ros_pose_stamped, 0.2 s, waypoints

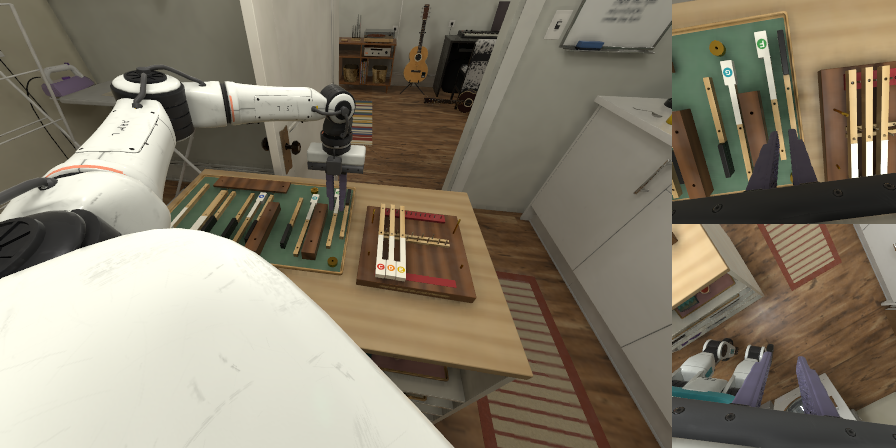R 310 -290 1075, 0 1 -100, -1 -100 -1, 40. L 470 446 919, 0 0 -100, 64 -77 0, 15. Base. Head 48 44. Camera 124 61 1350, 48 53 -70, 75 -67 0
right_pose: {position: {x: 0.3099, y: -0.2899, z: 1.0751}, orientation: {x: -1.000, y: 0.003, z: -0.001, w: 0.003}}
right_gripper: {position: 0.0398}
left_pose: {position: {x: 0.4700, y: 0.4456, z: 0.9192}, orientation: {x: 0.941, y: 0.338, z: 0.002, w: 0.002}}
left_gripper: {position: 0.0155}
base: {forward: 0.0000, left: 0.0000, turn_left: 0.000}
head: {pan: 0.842, tilt: 0.771}

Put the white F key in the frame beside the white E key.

right_pose: {position: {x: 0.3104, y: -0.2901, z: 1.0749}, orientation: {x: -1.000, y: 0.003, z: -0.001, w: 0.002}}
left_pose: {position: {x: 0.4626, y: 0.4537, z: 0.8912}, orientation: {x: 0.941, y: 0.339, z: -0.001, w: 0.000}}
base: {forward: -0.0001, left: 0.0000, turn_left: 0.000}
